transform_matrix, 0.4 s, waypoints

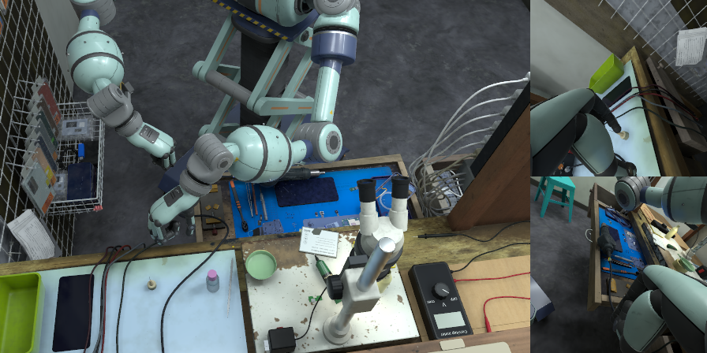R 544 76 89, 0 0 -100, -30 95 0, 0, tips 21 44 80, 17 48 125, 6 44 74, -10 40 66. L 703 260 150, 19 24 -95, -87 49 -5, 32, tips 15 -12 124, 15 -73 125, 6 -43 74, -10 -40 66. Camera 1011 662 1103, -48 -29 -83, -59 80 6
right matrix: -0.952 -0.305 -0.004 0.544 -0.305 0.952 -0.001 0.076 0.004 0.000 -1.000 0.089; gripper: 0.000; thumb: 0.021 0.044 0.080; index: 0.017 0.048 0.125; middle: 0.006 0.044 0.074; ring: -0.010 0.040 0.066
left matrix: -0.451 -0.872 0.190 0.703 -0.842 0.486 0.235 0.260 -0.298 -0.054 -0.953 0.150; gripper: 0.032; thumb: 0.015 -0.012 0.124; index: 0.015 -0.073 0.125; middle: 0.006 -0.043 0.074; ring: -0.010 -0.040 0.066

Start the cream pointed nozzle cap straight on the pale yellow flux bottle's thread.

right matrix: -0.951 -0.309 -0.005 0.545 -0.309 0.951 -0.007 0.076 0.007 -0.005 -1.000 0.089; thumb: 0.021 0.044 0.081; index: 0.017 0.049 0.125
left matrix: -0.413 -0.896 0.165 0.772 -0.836 0.445 0.321 0.254 -0.361 -0.005 -0.933 0.142; gripper: 0.023; thumb: 0.015 -0.016 0.124; index: 0.014 -0.072 0.125; middle: 0.006 -0.043 0.075
